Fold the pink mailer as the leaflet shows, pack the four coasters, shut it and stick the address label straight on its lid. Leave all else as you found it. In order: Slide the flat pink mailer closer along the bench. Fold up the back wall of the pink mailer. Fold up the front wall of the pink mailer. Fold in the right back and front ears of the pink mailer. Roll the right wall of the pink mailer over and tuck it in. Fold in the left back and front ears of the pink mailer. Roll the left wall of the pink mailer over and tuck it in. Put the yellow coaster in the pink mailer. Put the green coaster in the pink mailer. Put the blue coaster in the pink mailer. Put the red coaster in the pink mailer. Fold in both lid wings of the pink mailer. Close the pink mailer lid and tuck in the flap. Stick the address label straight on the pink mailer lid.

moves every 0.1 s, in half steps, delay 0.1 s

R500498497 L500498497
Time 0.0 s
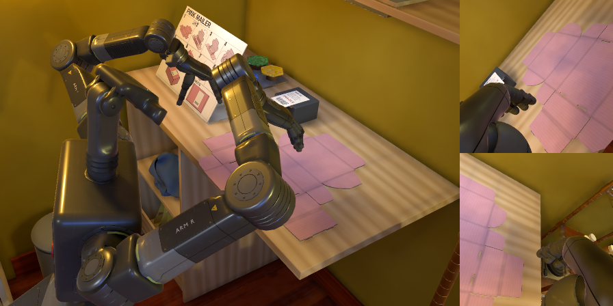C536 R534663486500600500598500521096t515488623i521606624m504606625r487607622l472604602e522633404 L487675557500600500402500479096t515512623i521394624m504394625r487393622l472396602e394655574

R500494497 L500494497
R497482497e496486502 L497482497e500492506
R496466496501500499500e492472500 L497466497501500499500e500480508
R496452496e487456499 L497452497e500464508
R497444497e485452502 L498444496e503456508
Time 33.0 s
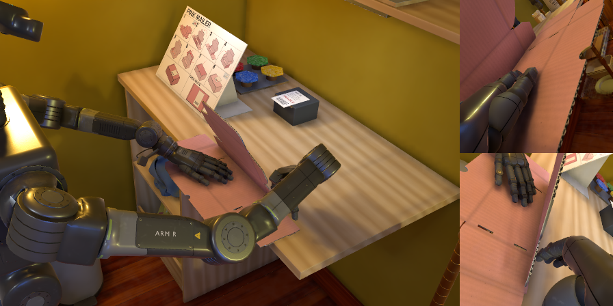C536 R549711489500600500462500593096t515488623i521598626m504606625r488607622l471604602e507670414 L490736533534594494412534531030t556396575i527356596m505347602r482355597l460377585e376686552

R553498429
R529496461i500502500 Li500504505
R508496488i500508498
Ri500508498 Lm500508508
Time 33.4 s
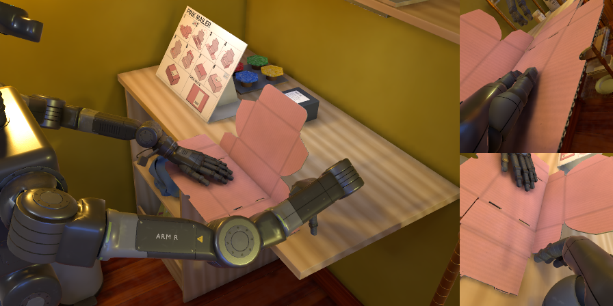C536 R557711477500600501462500593096t515488623i521598626m504606625r488607622l471604602e509666410 L490736533534594494411534531030t556396575i527357597m504347602r482355597l460377585e376686552

Ri500506498
hold
Rt500506502i499499501m500499500r500498500l500499501 L494510500i499504504
Rt500513502i500494501m500493500r500492500l501495503 L496498502
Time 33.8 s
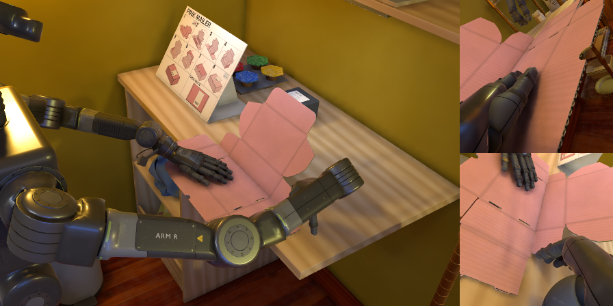C536 R557711478500600500462500593096t515488623i521603625m504606625r488607622l471604602e509666410 L490736533534594494411534531030t556396575i527356597m504347602r482355597l460377585e376686552

Rt500515501i500489500m500488500r500488500l501492504 L497482503
R478492489i500488500m500488500r500489499l501492504 L499470504m500507508
R450484475t500502500i500497500m500490500r500491500l500492504 L502464504m500506507
R426478466t500501500i500497500m500495500l500498501e493550408 L499464499500502503500i500498498
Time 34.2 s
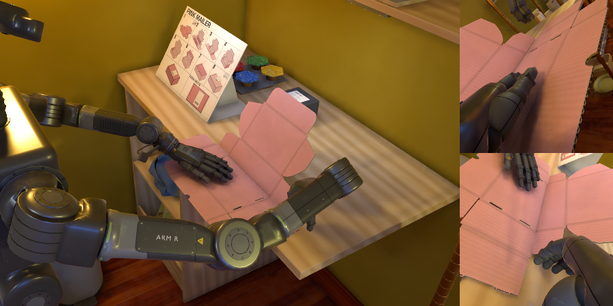C536 R555710477501600500462500593074t515503625i521591625m504593625r488594622l472596607e509667409 L490733534532595495411532532025t556396575i526360600m505352608r482355597l460377585e376685553

R410480487503500497500t500504500m500501500r500497500l500497501e490544424 L465474477497502503500i501497497m500497496
R402484523505498494500t500514500i500493500m500500499 L424490456494504500500i501497497m500493492
R407494565506496490500t499500500i500500499m500499500 L392506444492504500500m500494493
R419500594508494488500t500496500i500501500 L382510446489506501500i500499499m500496496
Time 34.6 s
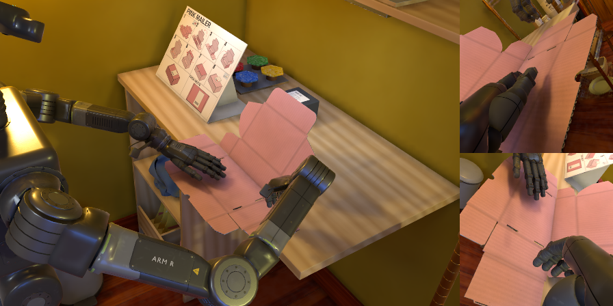C536 R540707477504600502462500592063t515511625i521587626m504591625r488590622l473592608e508676394 L481729529531595492411532532028t556396575i527357598m505349605r482355597l460377585e371682555

R431506607508492485500 L381510453486506501500
R437508610508492485500 L379512462484506499500
R438508608510492485500 L376512465484506499500
R438508603510494485500 L379512467484506499500
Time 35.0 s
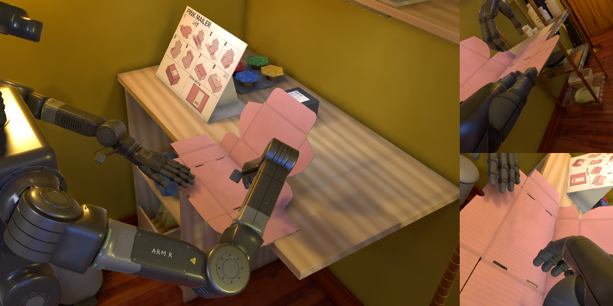C536 R527709497513599507457499590070t515505625i521589625m504590625r488590622l472592608e505680403 L459732520531594483412535533030t556396575i527356597m505347602r482355597l460377585e353677555

R454504569506496490500 L416506477
R478500531 L460502488494500500500
hold
R504500496
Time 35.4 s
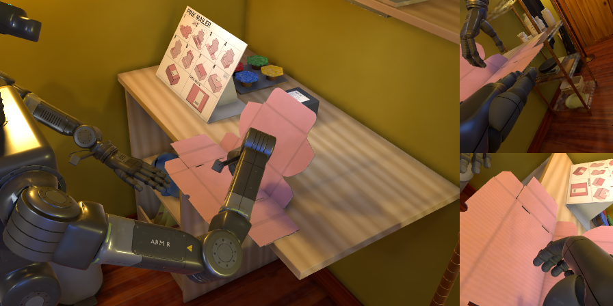C536 R519709509518598510455499589070t515504625i521589625m504590625r488590622l472592608e502681413 L445733517531592477413537532030t556396575i527356597m505347602r482355597l460377585e341667555

hold
L501498499
R497500500 L501502499
R498518509 L499536499
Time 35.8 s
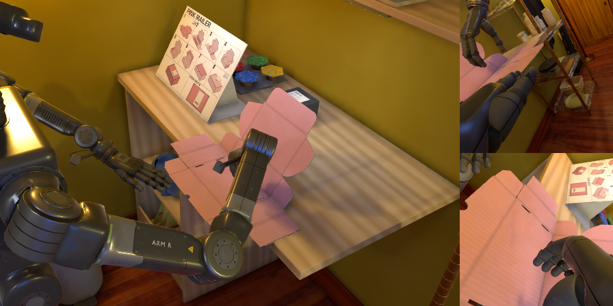C536 R520710509518598511455499589070t515504625i521589625m504590625r488590622l472592608e502681413 L445733516531592477413537532030t556396575i527356597m505347602r482355597l460377585e341667555

R497540521 L497570497
R496556531 L497568497
R495556533
R496538523
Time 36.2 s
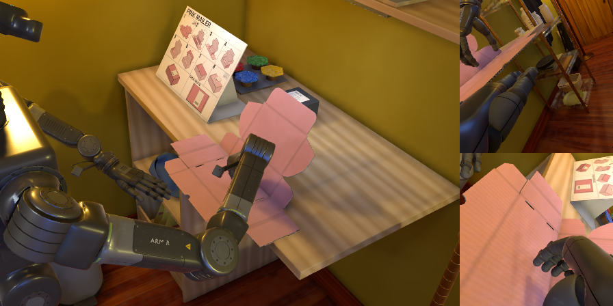C536 R519717513518598510455499589070t515504625i521589625m504590625r488590622l472592608e500683416 L445743516531592477413537532030t556396575i527356597m505347602r482355597l460377585e342674553

L498498496
hold
Rt500503500i500498500m500499500
Rt500510500i500495500m500497500
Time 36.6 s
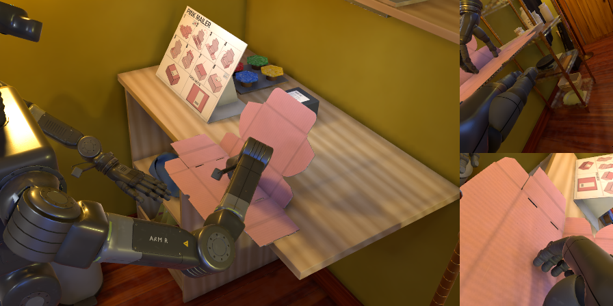C536 R519721516518598511455498589071t515504625i521589626m504590625r488590622l472592608e498684419 L445744516531592477413537532030t556396575i527356597m505347602r482355597l460377585e342675553

R500504497t501516500i500492500m500495500
R500510497t501513499i500494500m500497499
R500516497t501505500i500498500m500499500
R500522497t501499500i500501500m500502500 L501498499
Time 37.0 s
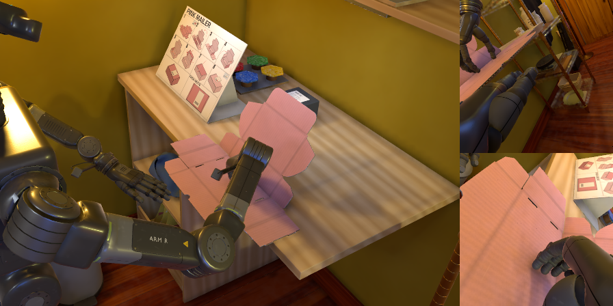C536 R519721516518598511455498589056t514514624i521584625m504585625r488590622l472592608e498684419 L445744516531592477413537532030t556396575i527356597m505347602r482355597l460377585e342674553

R501526496t501496500i500502500
R501530496t501495500i501503500m500502500
Rt502495500i501504500
R502530494t502495500i501505500m500501500
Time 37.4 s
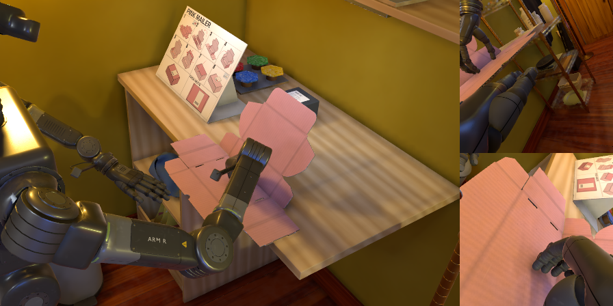C536 R518721516519598512455498589058t513512624i520582625m504588625r488590622l472592608e498684419 L444743516531592477413537532030t556396575i527356597m505347602r482355597l460377585e342675553

Rm500501500
R504530493t502494501i501506501
hold
L506500502
R504534493 L525498511e517504505
R505536494 L546496520e532512507
Ri501507500 L555486522e537510509
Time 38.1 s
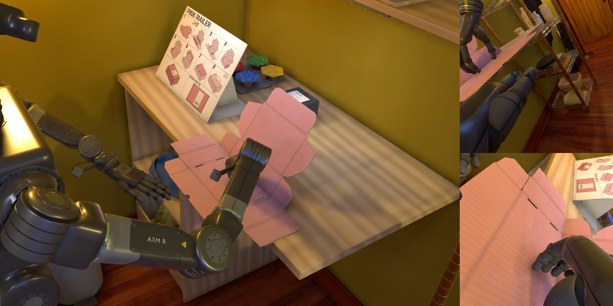C536 R518721516519597512455498589058t513512624i520582626m504589625r488590622l472592608e497684419 L448743518531592477413537532030t556396575i527356597m505347602r482355597l460377585e345675553

L545474519e529500510
L531456514e515482513
R504536493 L520442510e505470515
L523436513l501502502
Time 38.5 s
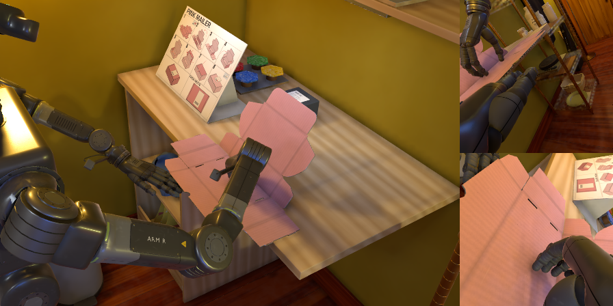C536 R518721516519597512455498589059t513512624i520582625m504589625r488590622l472592608e497684419 L453738520531592477413537532030t556396575i527356597m505347602r484357599l460377586e348675555

L532436518r498498497
L542444524
L551454530r498497496l500499498
L559470533r498497497l499497496
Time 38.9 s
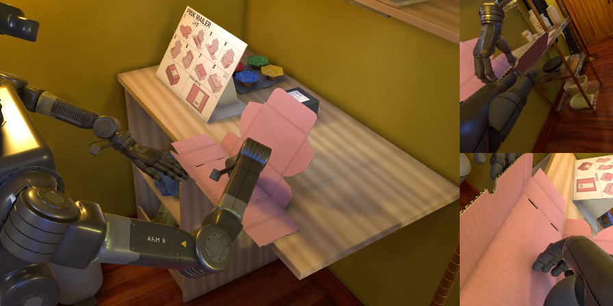C536 R518721516519597512455498589059t513512624i519583625m504589625r488590622l472592608e497684419 L458728523530593477413536532030t556396575i527356597m505347602r483358600l462381590e350671557

L563484535l498496495
L564502536l498495494
L563514535r497496495
L550526528l497496495
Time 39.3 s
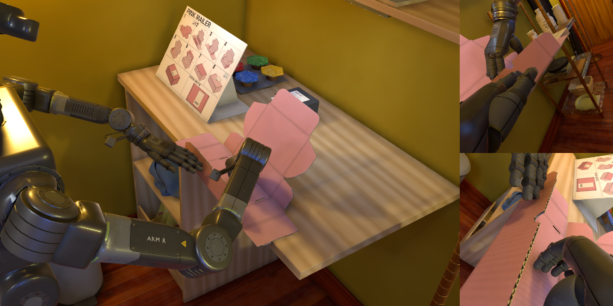C536 R519721516519597512455498590060t512512624i519585625m504589625r488590622l472592608e497684419 L468726530531592477413537532030t556396575i527356597m505347602r483356598l462379587e357674557

R502536491 L535532521r497497497
L521534513r498499499l497498497
L513532509l497498497
L510532506r498500500l496499498
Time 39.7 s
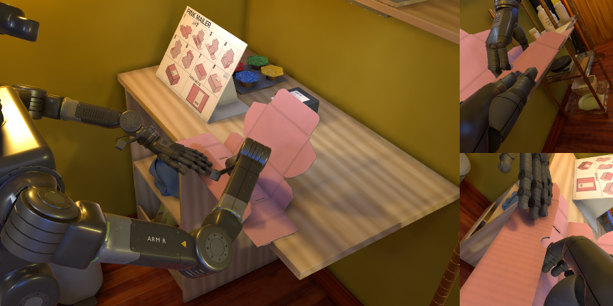C536 R519721516520597512456498590060t512512624i519585625m504589625r488590622l472592608e497684419 L474730533532592477414539533030t556396575i527356597m505347602r483351593l461374581e363680556

R504538493 L509532505r497502502
L506510502r497503504l495502502e506492505
R504538493497498503500 L500482500r497505506l495503504
L490454499r497504506l495504505
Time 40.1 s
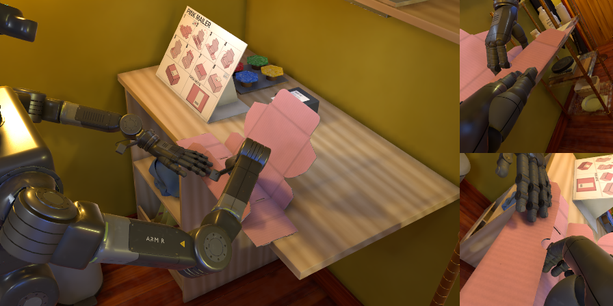C536 R518721516519597512455498590061t511511624i519585625m504589625r488590622l472592608e497684419 L474732533535591478415540533030t556396575i527356597m505346602r482349590l460372578e364682554

L479434503r497505507l496503504
L461422505503492508500r498506507l498502503
L445418510512484508500r499504504l500502503
L434416511515476508500r500503503l501503504
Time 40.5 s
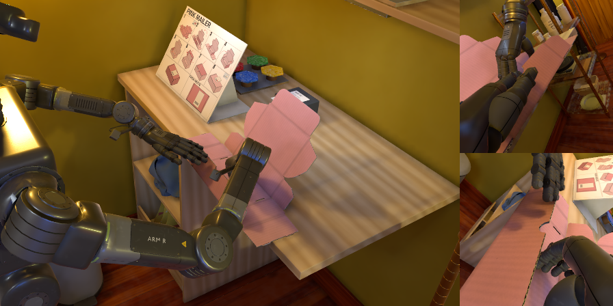C536 R519721517519597512455498589061t512511624i519585625m504589625r488590622l472592608e497684419 L469719533532593480412537531030t556396575i527356597m505347602r481357600l456376583e359673558

L437420511516476506500r501500499l503501501
L458444505510484504500r502498498l503500500
Lr502497497
L501496501500498503500
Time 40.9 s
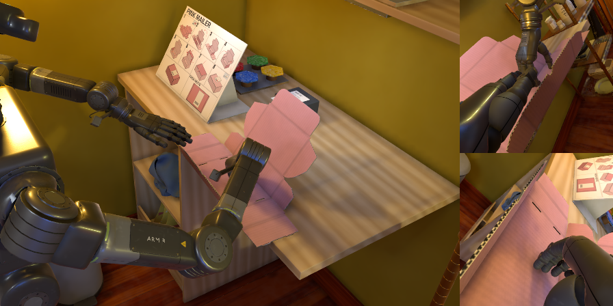C536 R518721516520597512455498589061t512511624i519585625m504589625r488590622l472592608e497684419 L458706536531595493408532522030t556396575i527356597m505347602r481356599l460377585e346659560

hold
hold
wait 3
L507504501
hold
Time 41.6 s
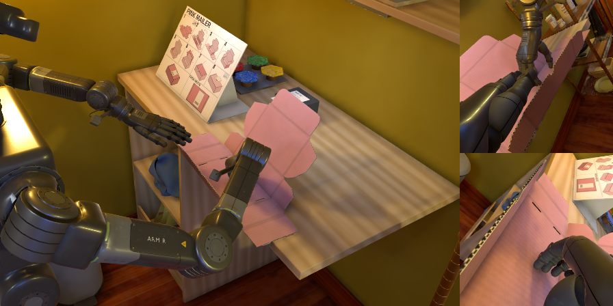C536 R518721517520597512455498589061t512511624i519585625m504589625r488590622l472592608e497684419 L458706536530595493408531522030t556396575i527356597m505347602r482355597l460377585e346658560

hold
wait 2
Lt505503502i499503503m500501501
Lt521524514i498511511m500509508r501503504l500500501
Lt519553533i496525521m499520516r502512511l503503504
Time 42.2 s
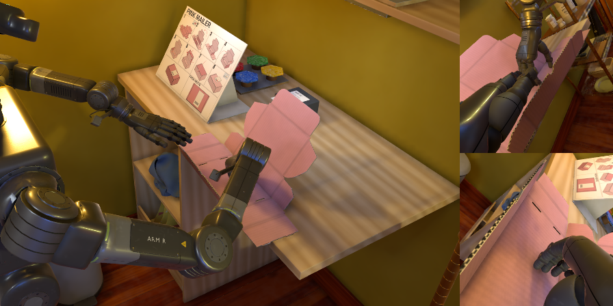C536 R518721517520597512455498589061t512511624i519585625m504589625r488590622l472592608e497684419 L458707536530595493408531522030t557397575i527357598m505347602r482355597l460377585e346659560

Lt492579544i495532522m499530517r504527520l506507509
Lt447589535m500532512r504524516l509514513
Lt447564517i498514507m500526507r503523511l509515512
Lt462531502
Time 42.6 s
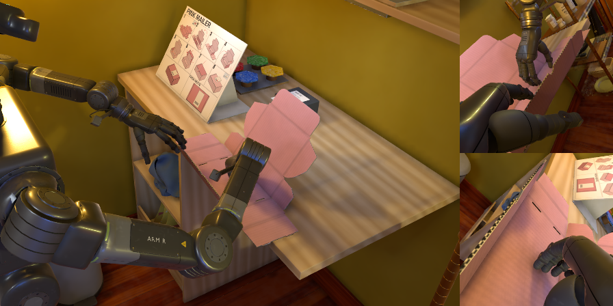C536 R518721517520597512455498589061t512511624i519585625m504589625r488590622l472592608e497684419 L458707536530595493408531522078t556477623i521389622m504379622r486379616l466385594e346659560

Lt485514497m500506502r500509503
L507500501t492501499i500502501m500503501r500504501l501502502
L525492496499494510500t496495500i500507501m500507500r500508500l501505503
L553482491498486523500i500511501m500512500r500512500l501509505
